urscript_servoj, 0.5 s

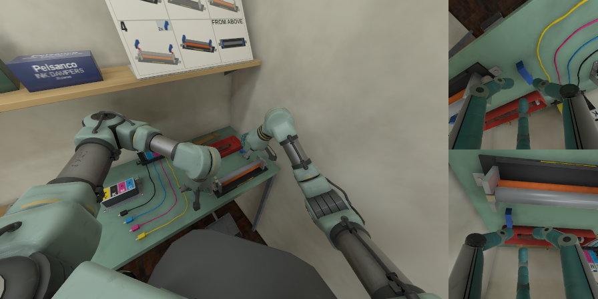R joints 58 -1 -37 82 80 -120 -23, 614 59 107, 32 38 -87, -41 88 23, 38, tips 0 -27 146, 23 13 146, -23 13 147. L joints 87 39 -99 137 115 -132 104, 401 215 71, 27 30 -91, -74 67 0, 37, tips 0 27 147, 23 -13 147, -23 -13 147. Torso joints 337. Base. Head 16 42. Camera 107 24 558, 71 20 -67, 27 -96 0
servoj([1.0103, -0.0095, -0.6477, 1.4317, 1.4034, -2.0892, -0.3979]) # right
rq_move(188) # right
set_thumb([0.000, -0.027, 0.146]) # right
set_index([0.023, 0.013, 0.146]) # right
set_middle([-0.023, 0.013, 0.147]) # right
servoj([1.5164, 0.6723, -1.7210, 2.3846, 2.0096, -2.3019, 1.8158]) # left
rq_move(188) # left
set_thumb([0.000, 0.027, 0.147]) # left
set_index([0.023, -0.013, 0.147]) # left
set_middle([-0.023, -0.013, 0.147]) # left
set_torso([0.337])
set_base([0.000, 0.000, 0.0000])
set_head([0.2715, 0.7329])

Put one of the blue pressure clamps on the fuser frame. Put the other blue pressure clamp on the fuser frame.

servoj([1.0702, -0.0401, -0.6817, 1.1737, 1.3131, -1.9005, -0.9993]) # right
rq_move(187) # right
rq_move(187) # left
set_index([0.023, -0.014, 0.147]) # left
set_middle([-0.024, -0.013, 0.147]) # left
set_base([0.000, 0.000, -0.0001])
